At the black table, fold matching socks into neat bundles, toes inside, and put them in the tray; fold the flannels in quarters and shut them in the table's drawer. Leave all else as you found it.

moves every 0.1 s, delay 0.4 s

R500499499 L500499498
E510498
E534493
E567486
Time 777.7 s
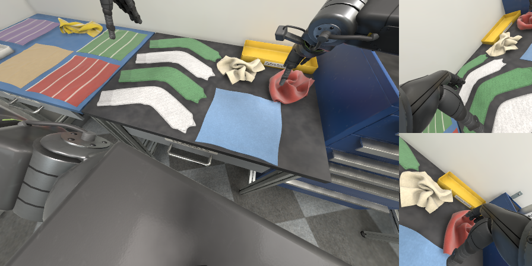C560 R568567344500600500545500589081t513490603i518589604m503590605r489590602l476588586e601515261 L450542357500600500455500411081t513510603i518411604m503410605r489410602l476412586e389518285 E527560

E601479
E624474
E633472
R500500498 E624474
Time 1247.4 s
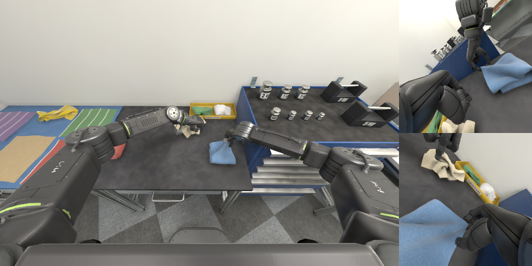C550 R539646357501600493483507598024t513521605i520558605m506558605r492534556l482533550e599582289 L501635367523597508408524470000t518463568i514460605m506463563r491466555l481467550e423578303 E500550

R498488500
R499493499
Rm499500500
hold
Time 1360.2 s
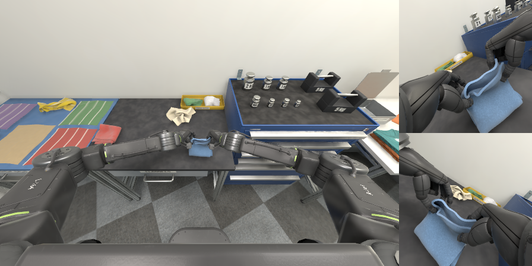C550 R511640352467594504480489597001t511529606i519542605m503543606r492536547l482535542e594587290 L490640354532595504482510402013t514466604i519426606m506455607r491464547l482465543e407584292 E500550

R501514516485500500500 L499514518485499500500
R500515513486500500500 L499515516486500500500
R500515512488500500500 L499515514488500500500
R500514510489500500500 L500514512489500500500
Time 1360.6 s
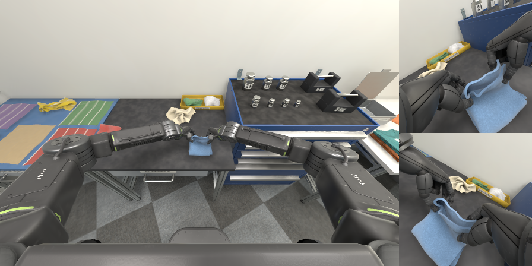C550 R511644358468594487480507598001t511528606i519542605m503543606r492536547l482535542e588583296 L490645360532594487482493402013t514466604i519426606m506455607r491464547l482465543e414579298 E500550

R500513508491500500500 L500512509491499500500
R500508504494500500500 L500508505494500500500
R500504501 L500504502
hold
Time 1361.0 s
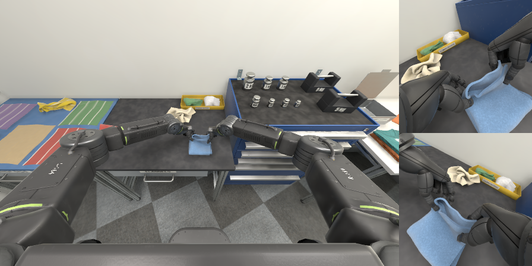C550 R511650362468591473480522596001t511528606i519542605m503543605r492536547l482535542e581583300 L489650365532591473482478404013t515467604i519426606m506455607r491464547l482465543e422579302 E500550

R500500499500500499500
hold
hold
hold
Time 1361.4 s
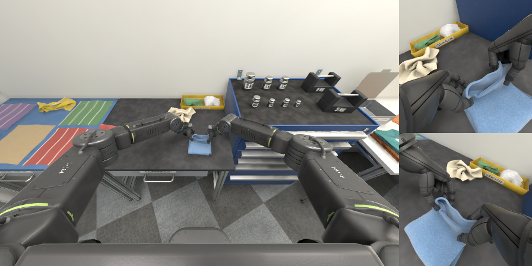C550 R511652363468589468480527594001t511528606i519542605m503543605r492536547l482535542e578584301 L489652366533589468481473406013t515467604i519426606m506455607r491464547l482465543e426581302 E500550

hold
hold
L499498498
hold
hold
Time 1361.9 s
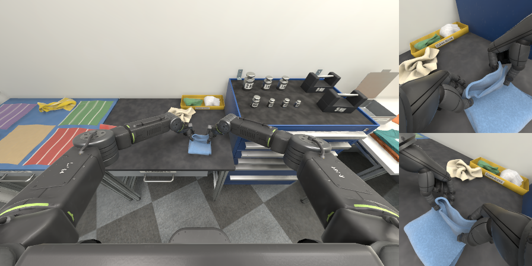C550 R511652363468589468480527594001t511528606i519542605m503543605r492536547l482535542e577584301 L489652366532589468482473406013t515467604i519426606m506455607r491464547l482465543e426581302 E500550

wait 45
R501499500t502517494i499495498m502494497l500500501 L500499500t499490497i500501501m499508496
R501499501t501503498i501508501m502506500r500500501l501499503 L500499501t498504500i500504500m500495499r500502502l501501503
R500499502t501488499i501522501m502519500r500499504l501498506 L500499502t498517501i501506499m500482499r500501505l501502506
R500499503t500483499m501522499r500498507l501498506 L500499502t498521501i501506499m499482499r500502507
R499499504t500482499i500518498m500519499 L500499503t499519500m499482499
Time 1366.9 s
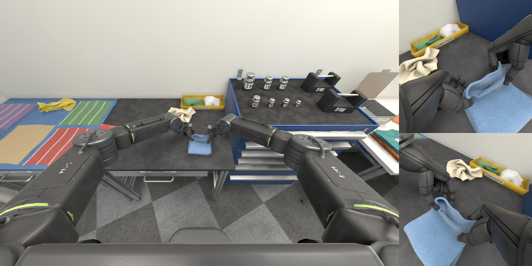C550 R511652363468589468480527594001t512528606i519542605m503543606r492536547l482535542e577584301 L489652366532589468482473406014t515467604i519426606m506455607r491464547l482465543e426581302 E500550

R500499504t500491500i500509499m500509500l500500502 L500499503t500510500m500491500r500501504
R499499505i500504499r500500502l500500501 L500499503t500503500m500496500r500500502l500500501
R500499505 L500499503l500500501
R500499506 L500499504
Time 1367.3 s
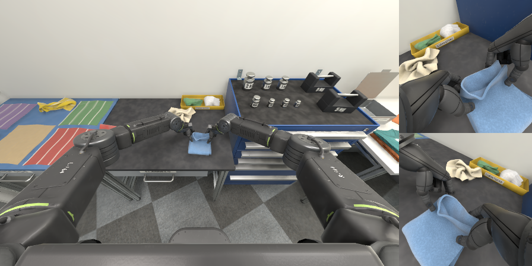C550 R511652365468589468480527594036t513515604i520563606m505564605r492534553l482533549e576584301 L489652367533589468482473406038t513485605i520433606m505437606r492466554l482467549e427581303 E500550

R500499507 L500499506
R500498508 L500499507
R500498510 L500498508
R500497511 L500498509
